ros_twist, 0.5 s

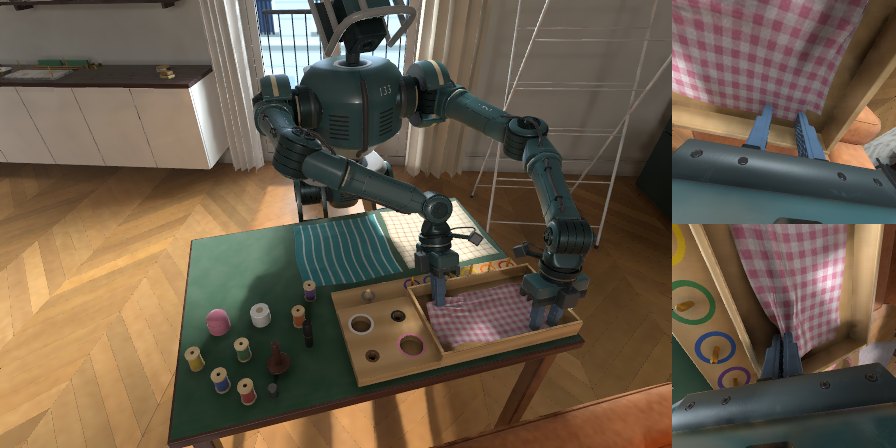R 545 56 29, 41 0 -91, 91 1 41, 2. L 654 237 25, 15 -1 -99, 0 100 -1, 31. Base. Camera 1037 -274 666, -78 16 -61, 23 97 -3

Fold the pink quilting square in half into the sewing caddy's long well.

right_twist: {linear: {x: 0.000, y: 0.000, z: 0.000}, angular: {x: 0.00, y: 0.00, z: 0.00}}
right_gripper: {position: 0.004}
left_twist: {linear: {x: 0.000, y: 0.001, z: -0.004}, angular: {x: 0.01, y: -0.01, z: 0.01}}
left_gripper: {position: 0.030}
cmd_vel: {linear: {x: 0.000, y: 0.000}, angular: {z: 0.000}}
